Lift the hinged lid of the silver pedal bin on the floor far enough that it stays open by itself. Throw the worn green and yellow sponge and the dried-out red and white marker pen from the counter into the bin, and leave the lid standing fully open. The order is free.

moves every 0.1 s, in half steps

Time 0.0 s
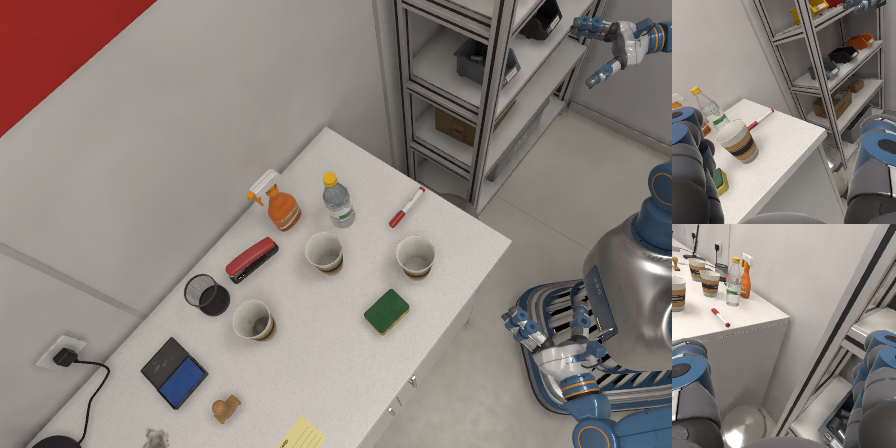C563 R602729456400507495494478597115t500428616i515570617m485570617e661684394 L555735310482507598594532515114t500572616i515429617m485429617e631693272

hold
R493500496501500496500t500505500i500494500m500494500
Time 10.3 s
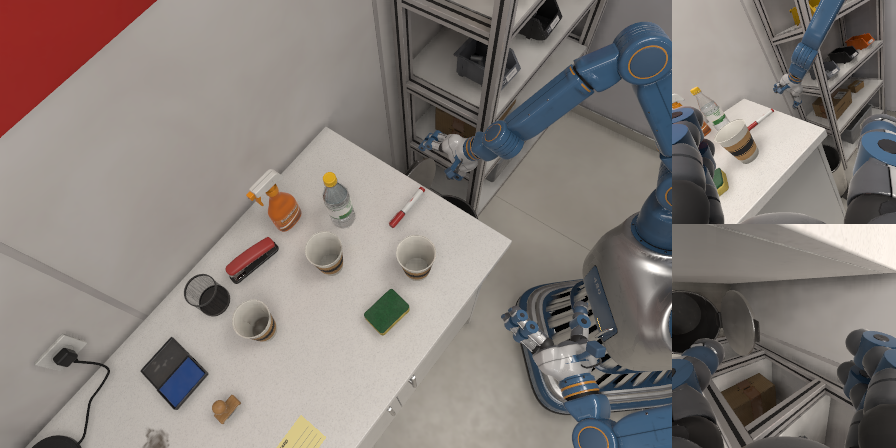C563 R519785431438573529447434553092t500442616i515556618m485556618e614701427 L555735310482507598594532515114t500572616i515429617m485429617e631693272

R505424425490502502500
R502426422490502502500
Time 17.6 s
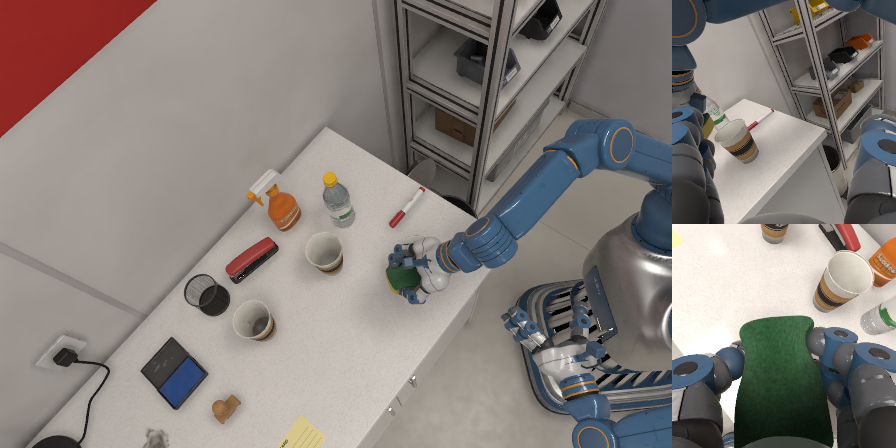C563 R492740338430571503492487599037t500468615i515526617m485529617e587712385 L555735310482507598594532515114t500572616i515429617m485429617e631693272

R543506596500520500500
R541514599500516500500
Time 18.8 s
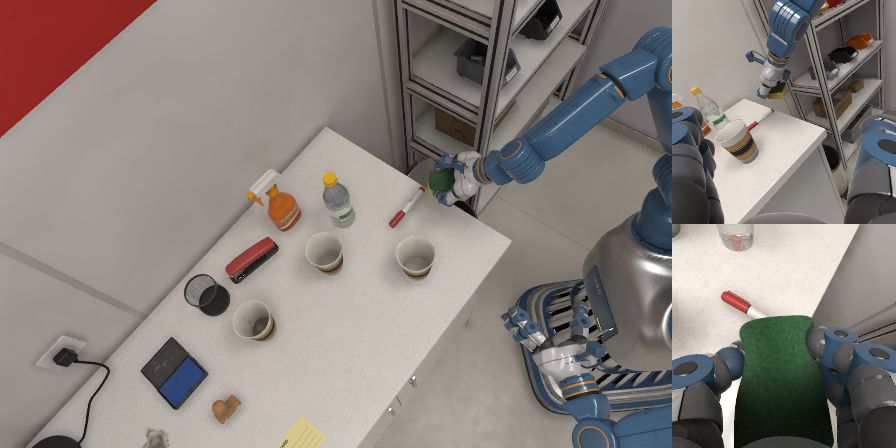C563 R518760401435571527527488596037t500468615i515526617m485529617e618693415 L555735310482507598594532515114t500572616i515429617m485429617e630693272

R532562581500512500500
R532570576498512499500
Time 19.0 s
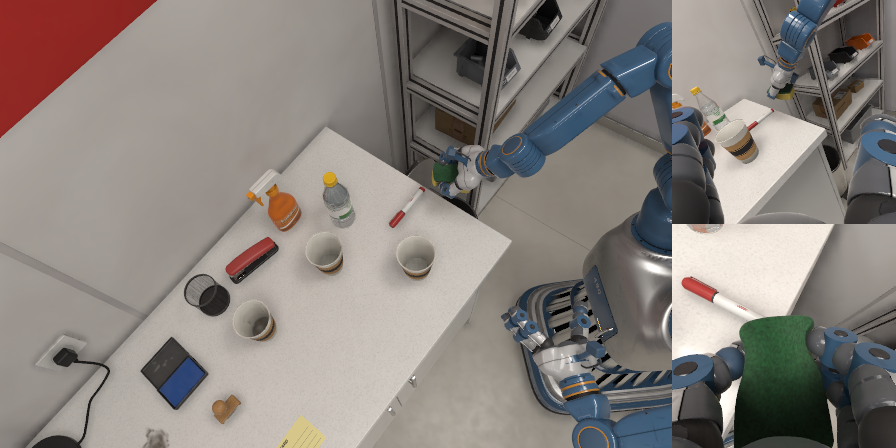C563 R521767410436571530531488594037t500468615i515526617m485529617e620693417 L555735310482507598594532515114t500572616i515429617m485429617e630693272

R530576572498512499500
R527580566498512499500
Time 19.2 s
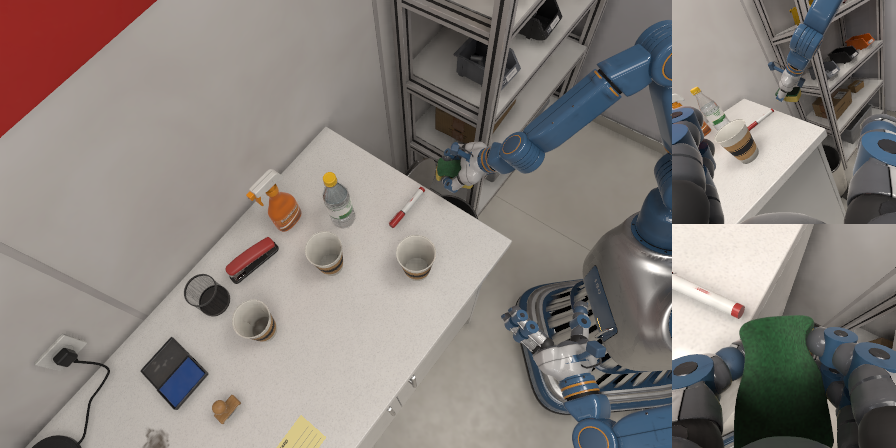C563 R524776418438571533535488593037t500468615i515526617m485529617e620694419 L555735310482507598594532515114t500572616i515429617m485429617e630693272

R523586562497512500500
R519590557497510500500
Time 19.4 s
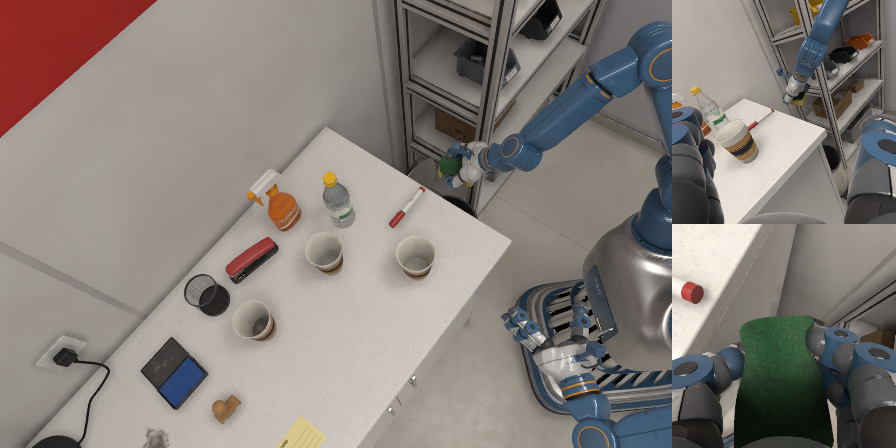C563 R527786425439571534539490591037t500468615i515526617m485529617e617696421 L555735310482507598594532515114t500572616i515429617m485429617e631693272

R519594551497508500500
R517596544497508500500
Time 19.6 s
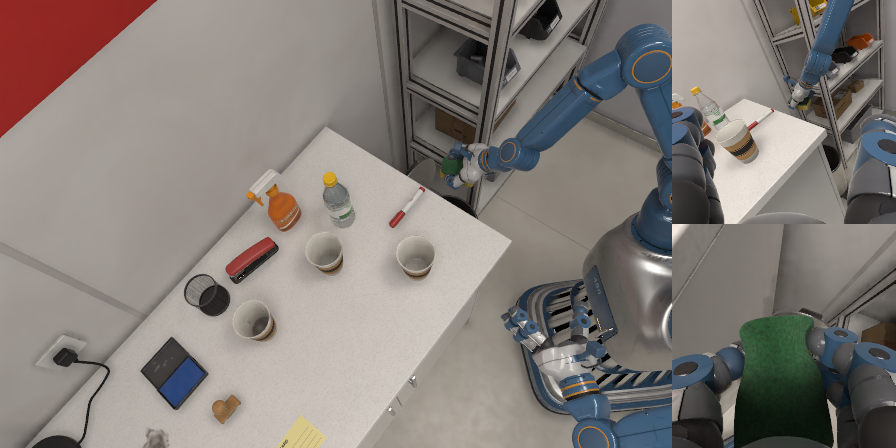C563 R528797430440572535542491590037t500468615i515526617m485529617e613699424 L555735310482507598594532515114t500572616i515429617m485429617e631693272

R514600539497506500500
R511602533497506500500e450562542
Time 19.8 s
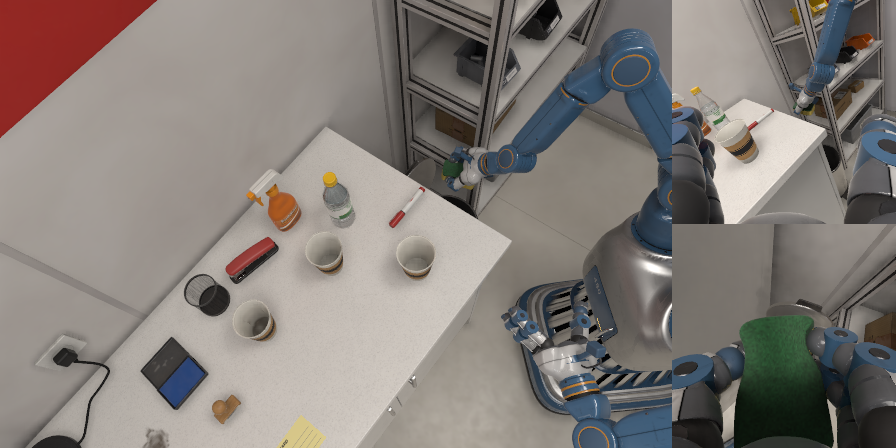C563 R529805433441572536544491590037t500468615i515526617m485529617e608705427 L555735310482507598594532515114t500572616i515429617m485429617e631693272

R509604529497506500500
R507604525497504500500
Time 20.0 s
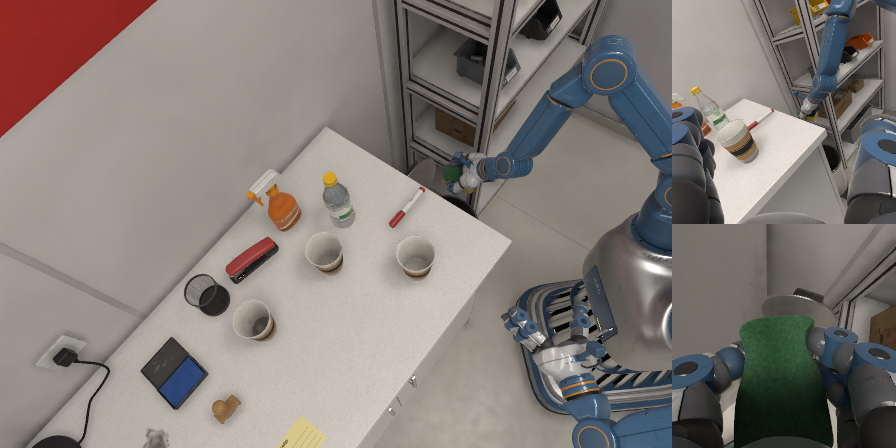C563 R531820437442573536546492588037t500468615i515526617m485529617e602713432 L555735310482507598594532515114t500572616i515429617m485429617e631693272

R504604520497504500500
R504606517497504500500
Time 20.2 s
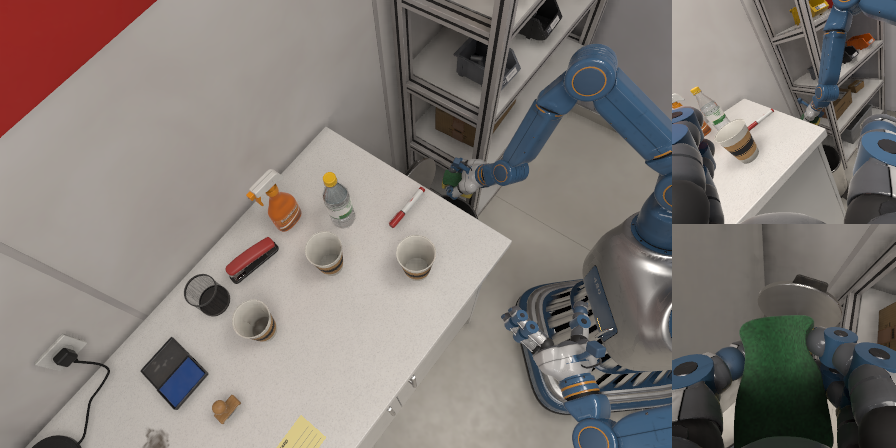C563 R531831439443573536547493588037t500468615i515526617m485529617e597721436 L555735310482507598594532515114t500572616i515429617m485429617e631693272

R504608514497504500500
R504606514497502500500
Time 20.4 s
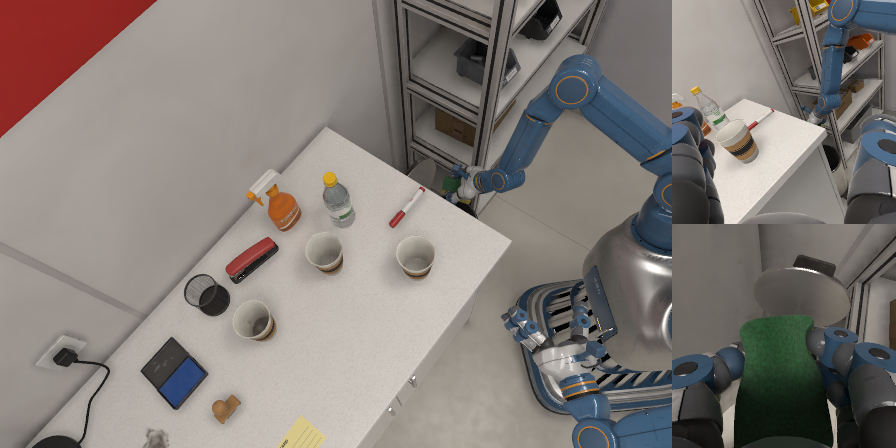C563 R531843441443574536549494587037t500468615i515526617m485529617e592731439 L555735310482507598594532515114t500572616i515429617m485429617e631693272

R504606514497502500500
R504606514497504500500
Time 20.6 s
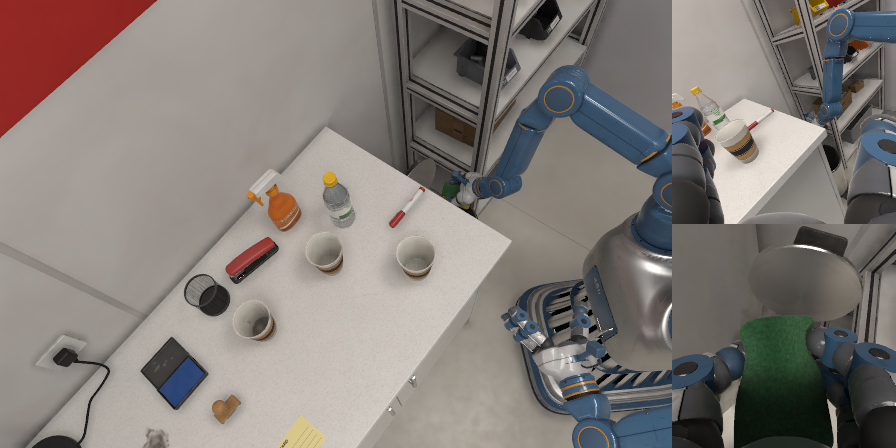C563 R531855442444574536549495587037t500468615i515526617m485529617e589742442 L555735310482507598594532515114t500572616i515429617m485429617e631693272

R504606514497504500500
R502606513497502500500
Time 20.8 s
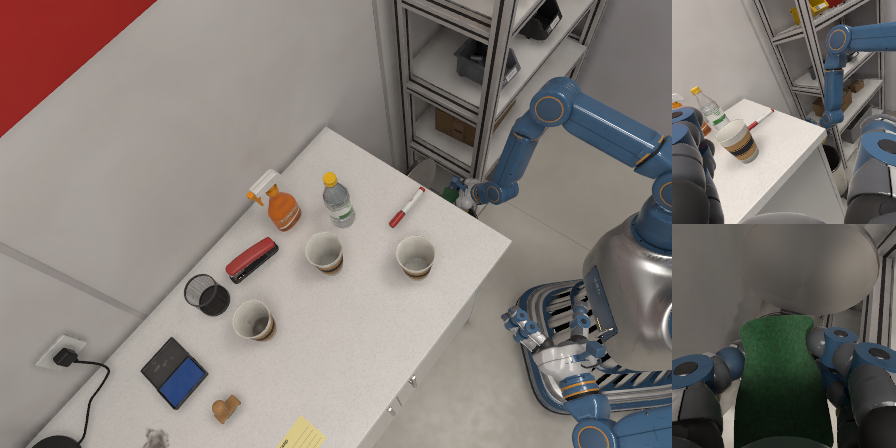C563 R532867444444575536551496586037t500468615i515526617m485529617e587753443 L555735310482507598594532515114t500572616i515429617m485429617e631693272

R504608514497502500500
R505606512496504499500
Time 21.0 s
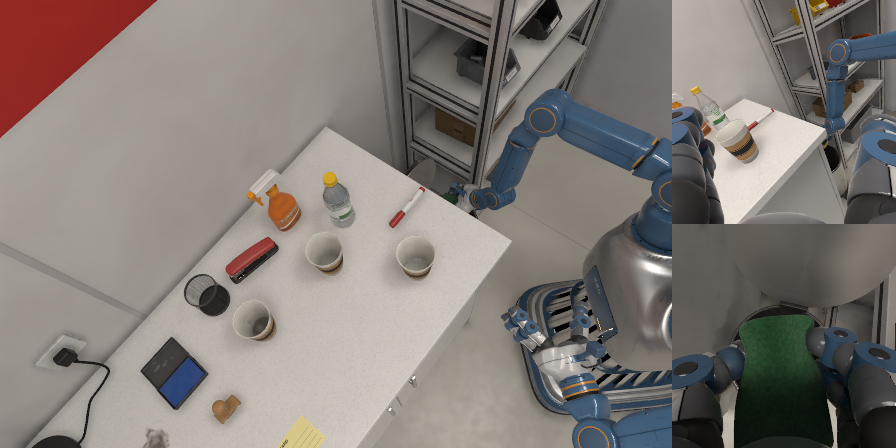C563 R532879445445575536552497586037t500468615i515526617m485529617e586764444 L555735310482507598594532515114t500572616i515429617m485429617e631693272

R504606514
R501604514497502500500
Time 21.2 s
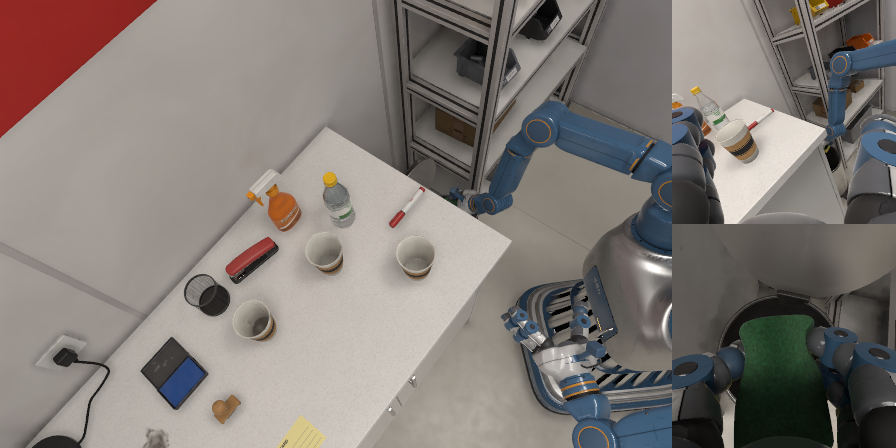C563 R532891447445576535552498585037t500468615i515526617m485529617e586775443 L555735310482507598594532515114t500572616i515429617m485429617e631693272

R501600511496502502500
R499594510
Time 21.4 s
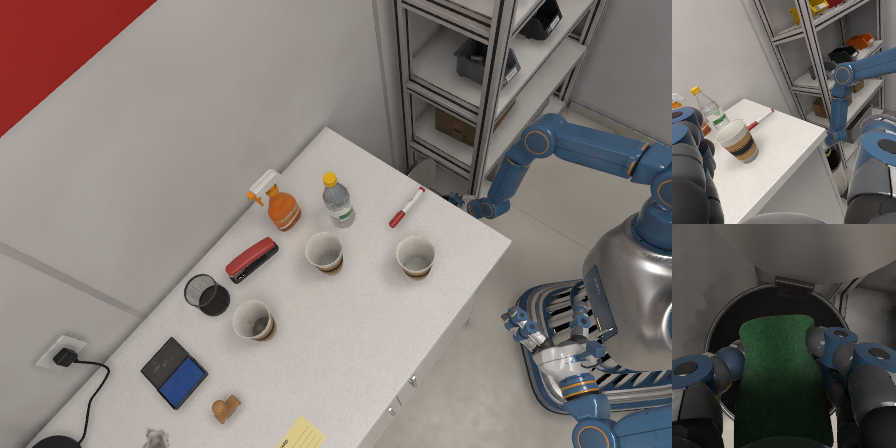C563 R532902448445576535553500585037t500468615i515526617m485529617e588786442 L555735310482507598594532515114t500572616i515429617m485429617e631693272

R498590509
R496584507
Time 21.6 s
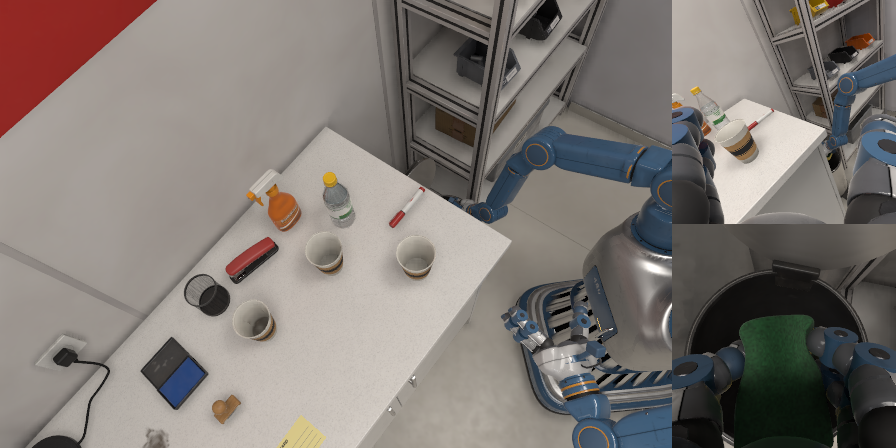C563 R532912449445576535553500585037t500468615i515526617m485529617e590797439 L555735310482507598594532515114t500572616i515429617m485429617e631693272

R495576506500502500500
R495556506
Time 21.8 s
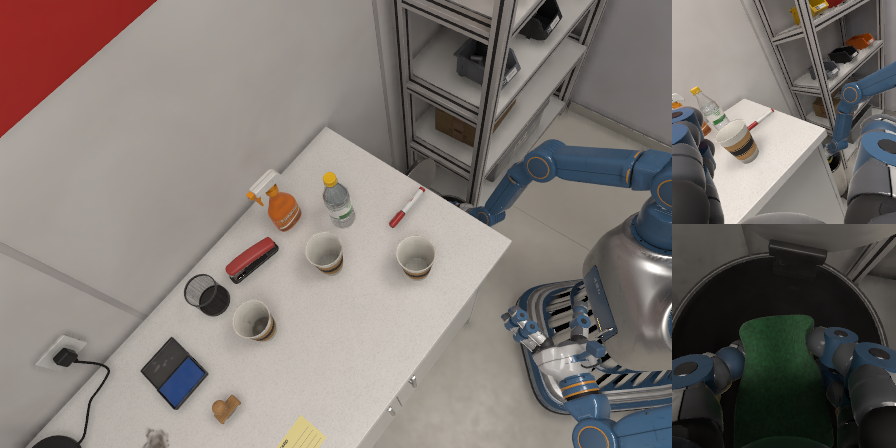C563 R531920449446576535554500584037t500468615i515526617m485529617e592806434 L555735310482507598594532515114t500572616i515429617m485429617e631693272

R496536505500500500500
R497518503
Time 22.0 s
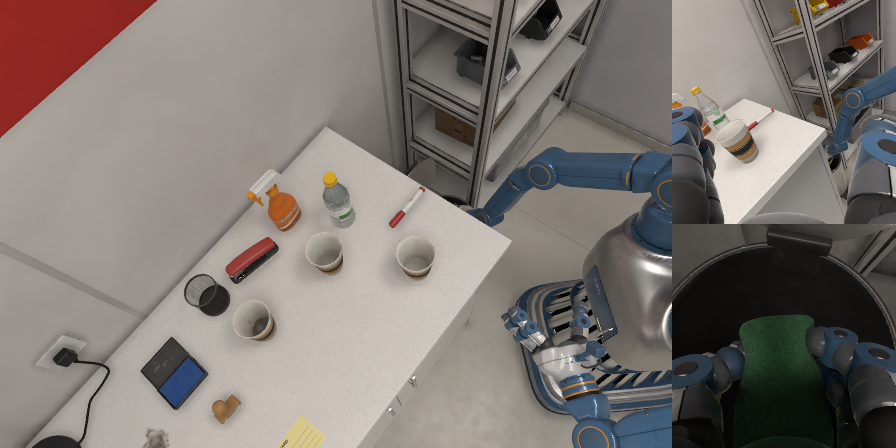C563 R531924450446576535554500584037t500468615i515526617m485529617e593811431 L555735310482507598594532515114t500572616i515429617m485429617e631693272

hold
hold
hold
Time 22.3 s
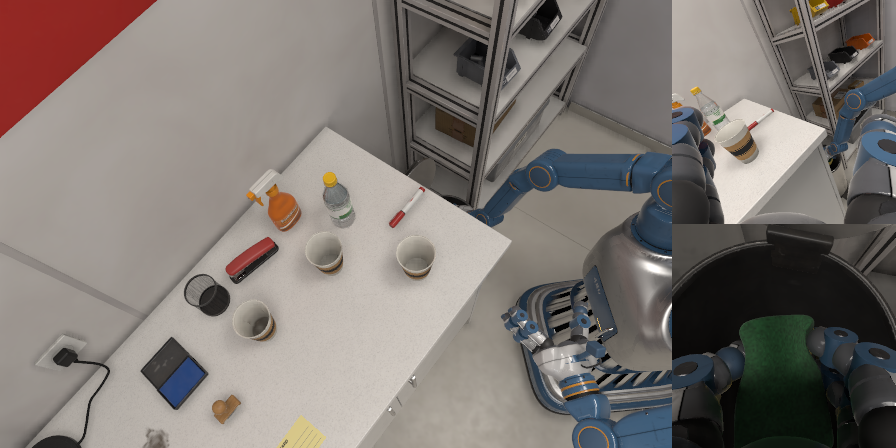C563 R531924450445576535554500584037t500468615i515526617m485529617e593812431 L555735310482507598594532515114t500572616i515429617m485429617e631693272

Rt500504500i500498500m500496500
Rt500493505i500509504m500507504
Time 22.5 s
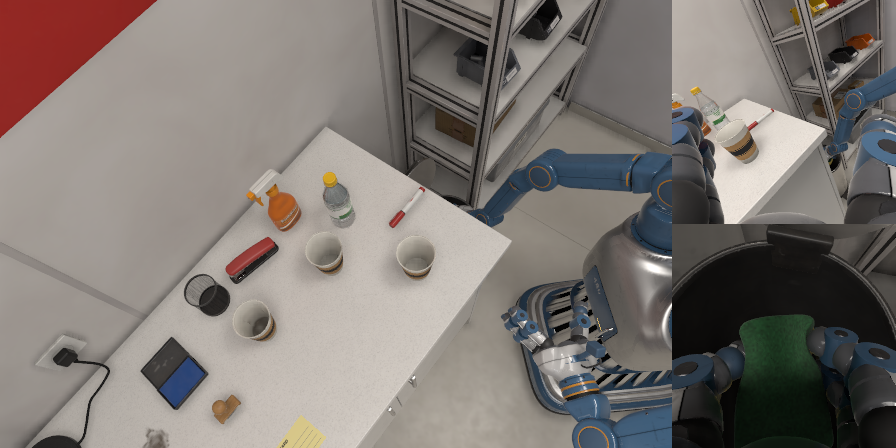C563 R531924450445576535554500584039t500467616i515527617m485530618e593812431 L555735310482507598594532515114t500572616i515429617m485429617e631693272

Rt500477506i500525505m500523505
Rt500468501i500534502m500532502
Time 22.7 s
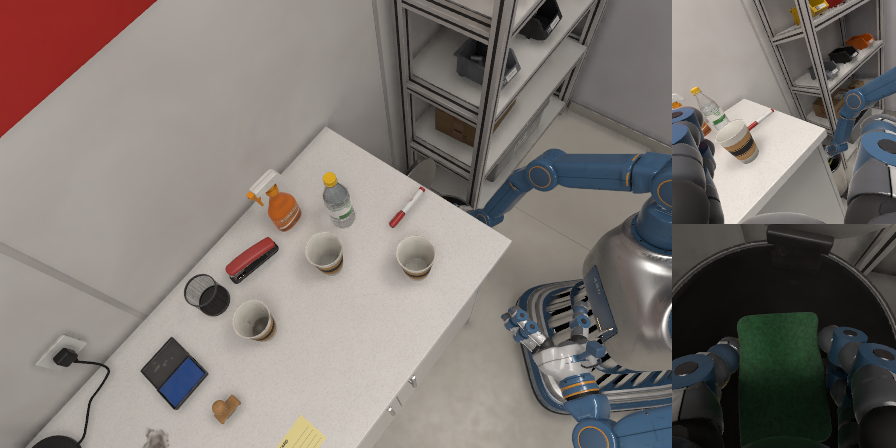C563 R531924450445576535554500584065t500454621i515540622m485542622e593812431 L555735310482507598594532515114t500572616i515429617m485429617e631693272

Rt500471497i500531498m500529498
Ri500521496m500522495
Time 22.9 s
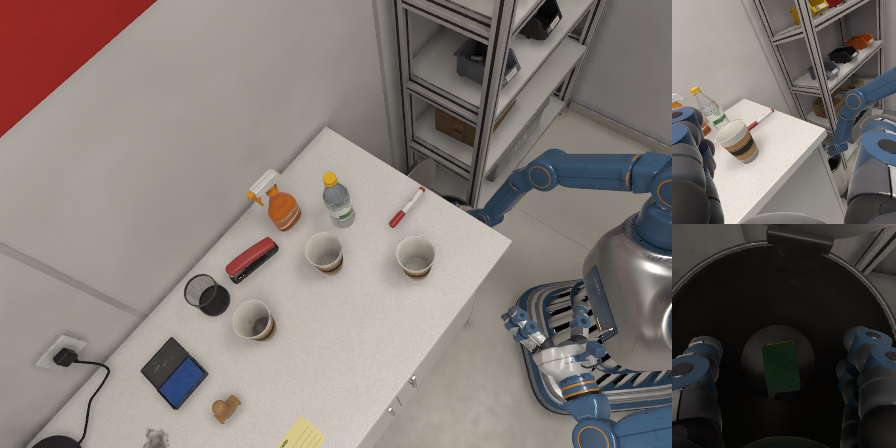C563 R531924450445576535554500584101t500436619i515559621m485560621e593812431 L555735310482507598594532515114t500572616i515429617m485429617e631693272

Ri500513497m500513496
Rt500495497i500509497
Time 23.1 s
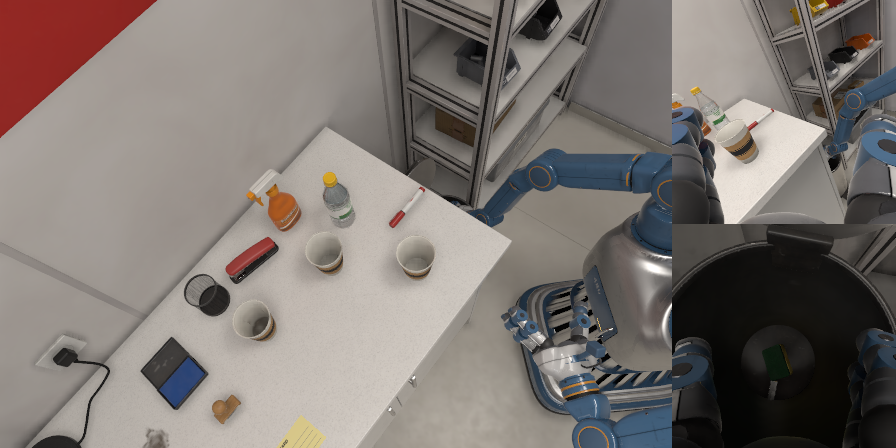C563 R531924450445576535554500584114t500431617i515566619m485568619e593812431 L555735310482507598594532515114t500572616i515429617m485429617e631693272

hold
Rt500498499m500502499
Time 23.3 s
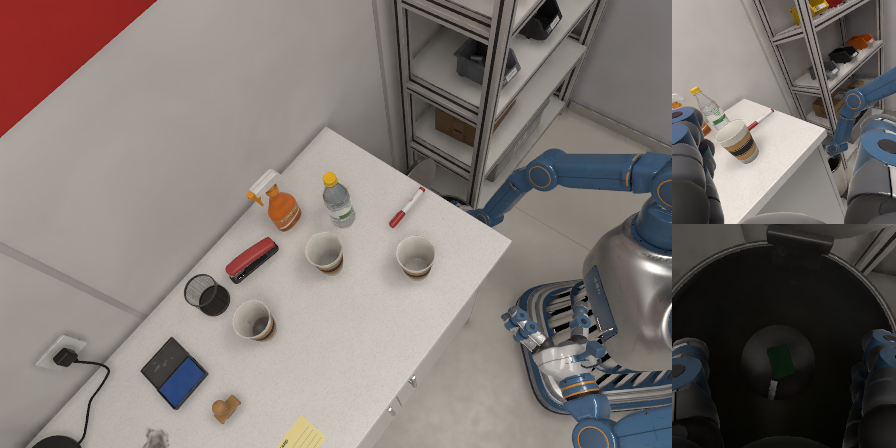C563 R531924450445576535554500584115t500429616i515569618m485570618e593812431 L555735310482507598594532515114t500572616i515429617m485429617e631693272

Rt500499500i500500499m500499499
R501486498t500507501i500493500m500493500
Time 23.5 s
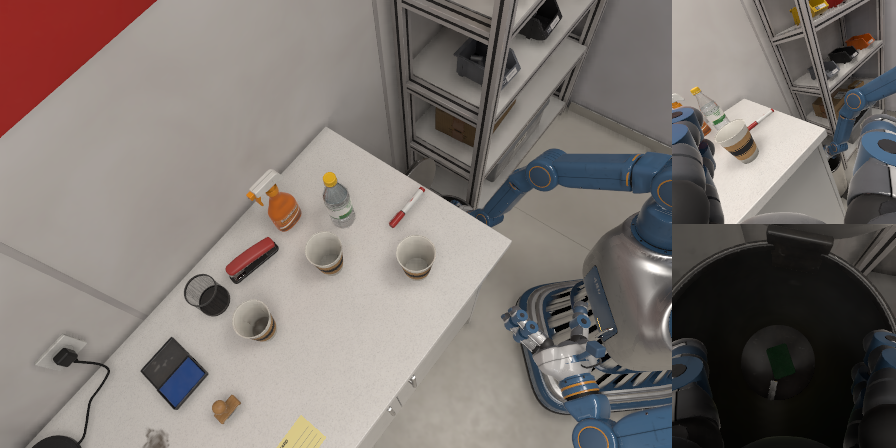C563 R531924450445576535554500584115t500428616i515569617m485569618e593812431 L555735310482507598594532515114t500572616i515429617m485429617e631693272

R503466497t500513501i500488500m500489500
R501442498500496500500t500511500i500489500m500489500
